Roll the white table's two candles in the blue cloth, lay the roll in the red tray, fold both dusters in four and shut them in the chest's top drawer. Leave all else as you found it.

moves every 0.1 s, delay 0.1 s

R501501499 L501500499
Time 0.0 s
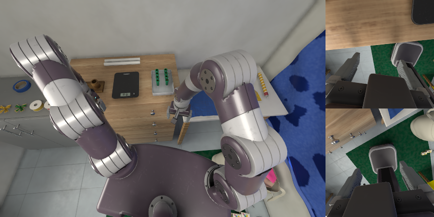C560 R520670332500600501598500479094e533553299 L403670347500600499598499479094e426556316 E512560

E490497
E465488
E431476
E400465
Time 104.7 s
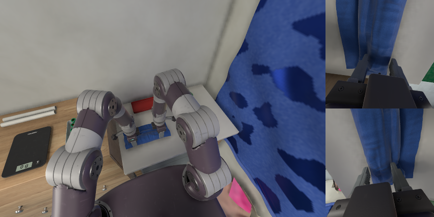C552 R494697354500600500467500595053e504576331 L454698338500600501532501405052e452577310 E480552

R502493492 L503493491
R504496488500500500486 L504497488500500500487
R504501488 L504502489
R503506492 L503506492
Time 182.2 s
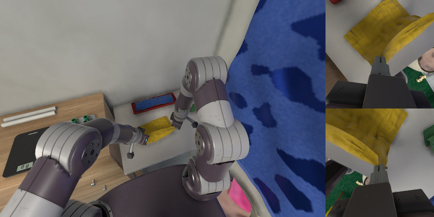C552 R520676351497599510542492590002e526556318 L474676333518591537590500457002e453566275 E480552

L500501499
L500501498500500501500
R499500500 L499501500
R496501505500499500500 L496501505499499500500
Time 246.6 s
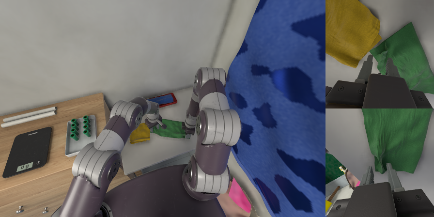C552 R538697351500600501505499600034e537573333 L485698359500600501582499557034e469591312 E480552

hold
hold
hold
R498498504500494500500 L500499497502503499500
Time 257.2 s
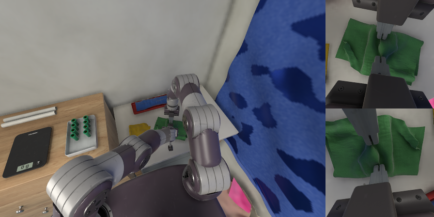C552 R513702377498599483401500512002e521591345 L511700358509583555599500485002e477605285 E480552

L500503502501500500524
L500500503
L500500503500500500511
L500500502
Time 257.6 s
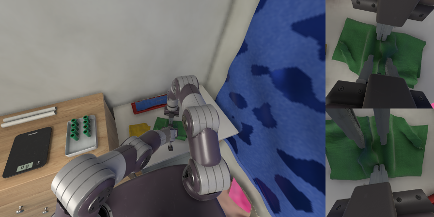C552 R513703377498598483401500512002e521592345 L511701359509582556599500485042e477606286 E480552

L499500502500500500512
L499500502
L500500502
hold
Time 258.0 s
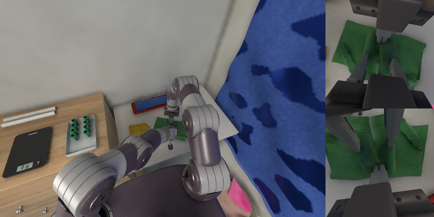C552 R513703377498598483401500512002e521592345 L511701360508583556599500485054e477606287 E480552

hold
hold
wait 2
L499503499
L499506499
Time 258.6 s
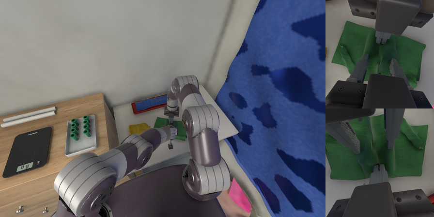C552 R513703377498598483401500512002e521592345 L511701361508583556599500485054e477606287 E480552

L499507499
L500506499
L500506499
L500506499
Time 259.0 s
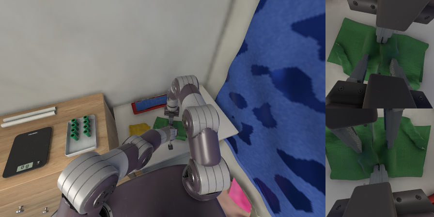C552 R513703377498598483401500512002e521592345 L511704361508583556599500485054e477608287 E480552

L500504499
hold
hold
L499503499500500499493
hold
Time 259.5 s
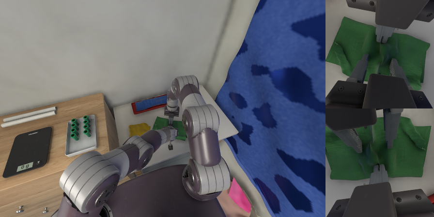C552 R513703377498598483401500512002e521592345 L511704361508583556599500485054e478610287 E480552

hold
L499503498500500500496
hold
hold
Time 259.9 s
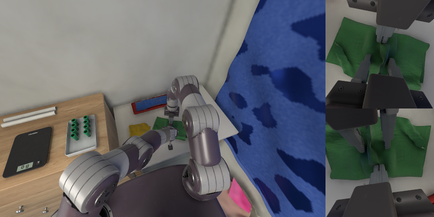C552 R513703377498598483401500512002e521592345 L511704361509582556599500485044e477610287 E480552

L499503498499500500495
hold
hold
L499503498500500499495
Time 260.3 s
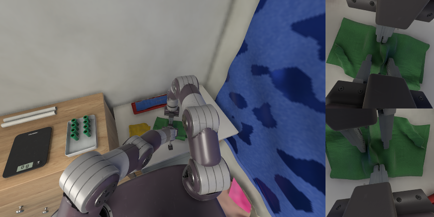C552 R513703377498598483401500512002e521592345 L511704361508583556599500485039e478610287 E480552

hold
hold
L500503499500500500495
hold
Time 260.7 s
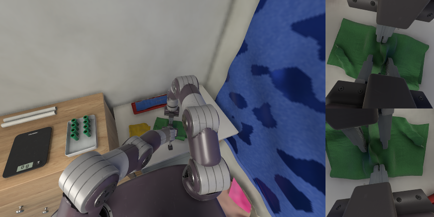C552 R513703377498598483401500512002e521592345 L511704361509582556599500485029e477610287 E480552

L499503498
L499503498499500500495
hold
hold
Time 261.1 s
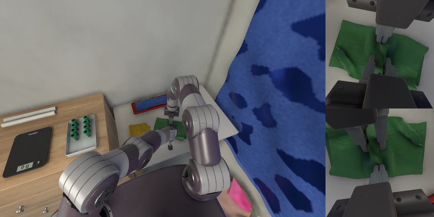C552 R513703377498598483401500512002e521592345 L511704361509582556599500485024e477610287 E480552

hold
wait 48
L499503499500500500493
hold
L499503498
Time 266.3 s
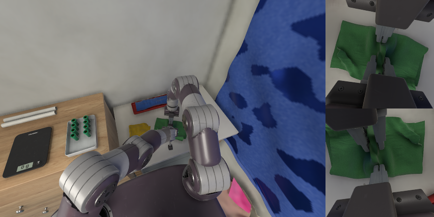C552 R513703377498598483401500512002e521592345 L511704361509582556599500485018e477610287 E480552

hold
L499503498500499499496
hold
hold
L499503498499500500495
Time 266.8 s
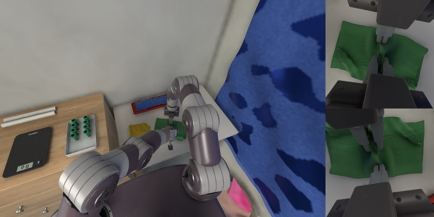C552 R513703377498598483401500512002e521592345 L511704361509582556599499486014e477610287 E480552

hold
hold
hold
L499503498500500500495
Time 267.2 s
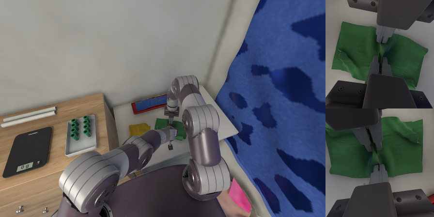C552 R513703377498598483401500512002e521592345 L511704361509583556599499485009e477610287 E480552

hold
hold
hold
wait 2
R501494498500501500500 L500497497
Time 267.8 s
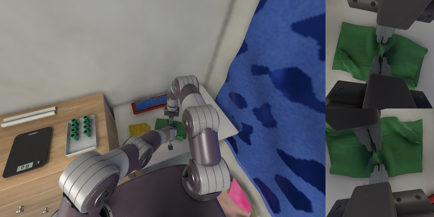C552 R513703377498598483401500512002e521592345 L511704361509582556599499485007e477610287 E480552

R502487497e501493497 L501491497500501500500e502485501
R502484497500501500500e502495496 L502486496500502500500e502482501
R503484496 L502485495
R504484495501501499500 L502485495500501500500
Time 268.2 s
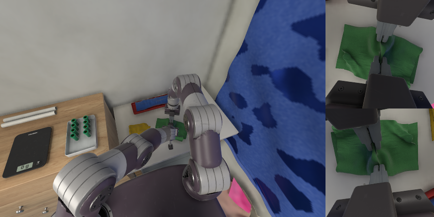C552 R514696376497598483401500514002e522587342 L512699360510582556599499484007e477604287 E480552

R504484495500502499500 L503485496500501500500
R505485494500502500500 L504486495500502500500
R506485493500502500500 L505486494
R508485492500502500500 L506485492500502500500
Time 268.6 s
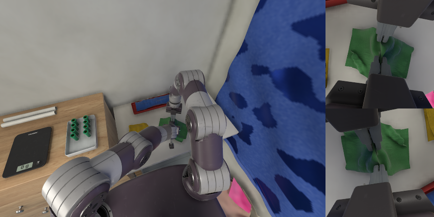C552 R516690374497599483401500516002e524580339 L514693358511582556598499482007e478598285 E480552

R509485491499503500500 L507484491500503500500
R510485490499503500500 L509486491500504500500
R512486490500503500500 L510486490500503500500
R513487489500503500500 L511487489500503501500
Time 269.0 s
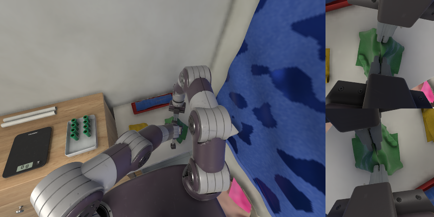C552 R521683370496599483402500521002e527574336 L518686355514582555597499477007e478592283 E480552

R513487488500503500500 L512487489500503500500
R513488489500503499500 L512488489499503500500
R513489490500503499500 L512489489499503500500
R513491490499503500500 L511491490500503500500
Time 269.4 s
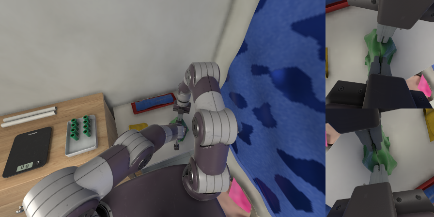C552 R527678366496599484403500525002e531568332 L523680351515583554596500473007e480587280 E480552

R512492490499503500500 L510492491500503500500
R512493491500503500500 L511493491500503500500
R512494491 L511493491500503500500
R511494491500502500500 L511494491500503500500
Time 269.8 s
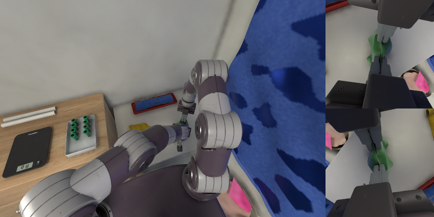C552 R532675362494599484404499529002e534564329 L528677347518583553595500469007e481584279 E480552

R510495492500503499500 L510495492500503500500
R506497495 L506497494
R502499498
hold
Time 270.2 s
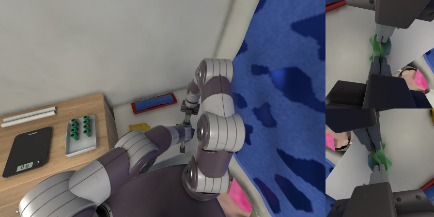C552 R535673360495599484405500531002e535563327 L531675345519583553594500467007e482583278 E480552

Re502496507
hold
hold
hold
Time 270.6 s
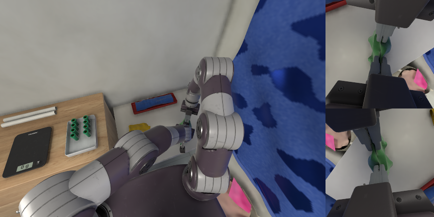C552 R535673360495598483405500531002e536562328 L531675345519583553594500467007e482583277 E480552

hold
hold
hold
hold
R495504500 L495504500500500499500
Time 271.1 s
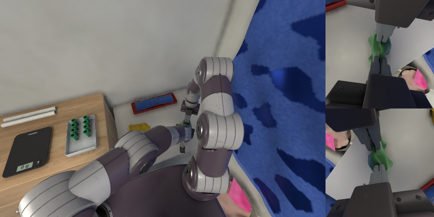C552 R535673361495599484405500531002e536562328 L531675345519583553594500467007e482583278 E480552

R491507502500500499500 L490507502500500498500
R488508503499500498500 L488508503499500498500
R488508503499500498500 L488508503499500498500
R489509502500500498500 L489510502500500498500
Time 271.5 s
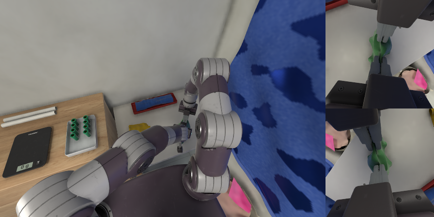C552 R532675362496598483405502531002e533564330 L528677347520583552594498467007e480584278 E480552

R489510502500500498500 L489510502500500497500
R489511502500500497500 L489511502499501497500
R488512503500500497500 L488512502499500497500
R488513503499500497500 L488513502499500498500
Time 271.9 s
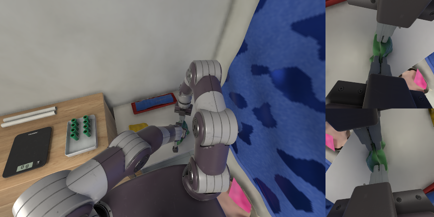C552 R527680363500598482405506531002e528569333 L523682348524582551594493467007e476587280 E480552

R488513503499500497500 L487513503499500498500
R488512503500500497500 L487513503500500497500
R486512503500500498500 L486513503500500497500
R485512503500500498500 L485512503499500497500
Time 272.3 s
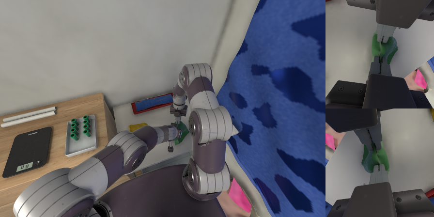C552 R522685365505598480406511531002e524574336 L518688350527582550594489467007e473592281 E480552

R485512504499500497500 L485511503499500497500
R485511504499500497500 L485511504500500497500
R485510504500500498500 L485511504500500497500
R485510503500500498500 L485511503499500498500
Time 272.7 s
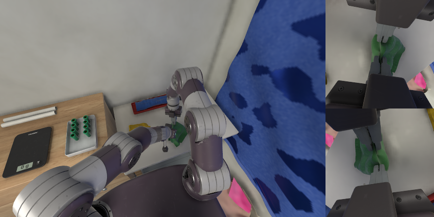C552 R516690367509597479406515531002e518580339 L511692352531581549593485467007e469595283 E480552

R486511503500500498500 L485510503499500498500
R486511504500500497500 L486510503499500497500
R487510504499500497500 L486510503
R488509503 L487510503500500498500
